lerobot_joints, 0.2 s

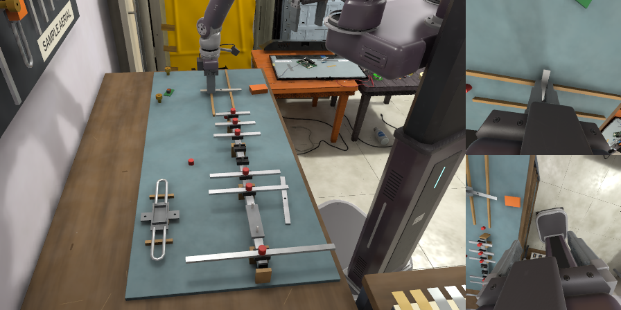R joints -42 35 6 111 0 29 42, 344 67 260, 0 0 -100, 0 -100 0, 94. L joints 19 66 38 45 0 31 45, 493 343 30, -1 0 -100, 90 -43 -1, 11. Torso joints 832. Base. Camera -537 903 667, 66 -42 -63, -53 -85 2
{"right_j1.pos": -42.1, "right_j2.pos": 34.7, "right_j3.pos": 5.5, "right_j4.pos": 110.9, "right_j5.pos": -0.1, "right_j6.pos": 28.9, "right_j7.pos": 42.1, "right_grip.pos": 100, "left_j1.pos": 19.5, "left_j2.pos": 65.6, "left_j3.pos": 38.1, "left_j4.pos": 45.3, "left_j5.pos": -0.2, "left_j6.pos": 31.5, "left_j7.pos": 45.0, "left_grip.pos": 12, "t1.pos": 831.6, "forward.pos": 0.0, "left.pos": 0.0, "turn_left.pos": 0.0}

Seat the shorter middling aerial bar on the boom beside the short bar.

{"right_j1.pos": -42.1, "right_j2.pos": 34.7, "right_j3.pos": 5.5, "right_j4.pos": 110.9, "right_j5.pos": -0.1, "right_j6.pos": 28.9, "right_j7.pos": 42.2, "right_grip.pos": 100, "left_j1.pos": 19.5, "left_j2.pos": 65.1, "left_j3.pos": 38.3, "left_j4.pos": 45.7, "left_j5.pos": -0.2, "left_j6.pos": 31.4, "left_j7.pos": 45.1, "left_grip.pos": 0, "t1.pos": 831.6, "forward.pos": 0.0, "left.pos": 0.0, "turn_left.pos": 0.0}
